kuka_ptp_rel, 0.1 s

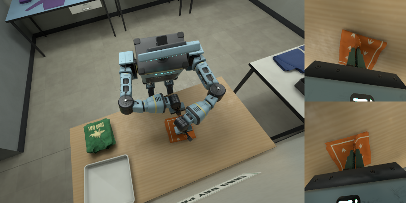R joints 122 8 -98 104 -91 69 -88, 407 83 122, 3 22 -97, -7 97 22, 5. L joints 117 15 -94 78 -95 98 67, 557 92 120, -1 22 -97, 7 -97 -22, 3. Torso joints 394. Base. Camera 834 -109 1131, -49 0 -87, 13 99 -7

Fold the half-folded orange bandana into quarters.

R: PTP_REL {A1 -1.02, A2 1.89, A3 -0.58, A4 1.26, A5 -1.16, A6 -1.24, A7 -0.44}
R: GRIP(4.1)
L: PTP_REL {A1 -0.55, A2 -1.92, A3 -0.74, A4 -1.75, A5 -0.63, A6 -0.13, A7 0.32}
L: GRIP(5.2)
